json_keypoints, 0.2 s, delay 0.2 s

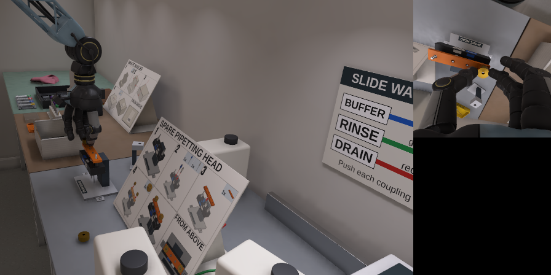R 694 36 156, -1 1 -100, -40 91 1, 21, tips 0 -21 176, 30 47 178, 0 23 178, -30 46 178. Camera 636 -1048 592, 38 85 -37, 92 -37 8
{"arm": {"points": [695.2, 35.5, 275.7, 702.5, 17.4, 155.5, 685.8, 55.2, 155.9], "thumb": [0.0, -21.2, 176.4], "index": [30.3, 46.5, 178.0], "middle": [0.0, 23.4, 178.0], "ring": [-30.3, 46.4, 178.2]}}

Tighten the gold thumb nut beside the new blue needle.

{"arm": {"points": [695.1, 37.4, 275.6, 688.9, 25.7, 155.6, 699.0, 50.0, 155.6], "thumb": [0.0, -5.8, 170.7], "index": [30.3, 46.2, 178.0], "middle": [0.0, 3.9, 170.9], "ring": [-30.3, 46.1, 178.3]}}
